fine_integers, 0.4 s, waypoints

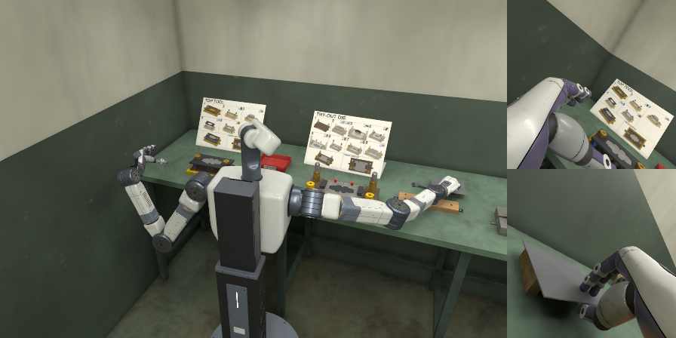R 652 -800 37, 57 -39 -73, 61 -40 68, 14, tips 15 27 124, 24 54 126, 6 56 125, -10 40 66, -21 39 60. L 268 519 254, 84 -49 -23, -54 -79 -28, 96, tips 15 12 123, 21 -106 124, 4 -106 125, -13 -107 122, -28 -104 102. Base. Camera -1114 -387 1075, 83 27 -50, 29 -96 -3
65213,-80009,3750,21495,11472,4480,1365,1475,2651,12437,2369,5421,12588,620,5612,12511,-988,4027,6621,-2131,3915,5986,26822,51867,25442,21619,-9418,18454,9600,1501,1196,12309,2111,-10565,12424,396,-10619,12530,-1256,-10691,12154,-2816,-10437,10222,0,0,0

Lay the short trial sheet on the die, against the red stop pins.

65142,-80027,5080,21503,11477,4472,0,1557,3812,12212,2275,5106,12385,628,4993,12344,-987,4027,6223,-2142,3968,5687,26825,51863,25474,21619,-9418,18454,9600,1500,1195,12310,2112,-10563,12425,396,-10616,12531,-1257,-10692,12154,-2816,-10436,10223,-7,-2,0
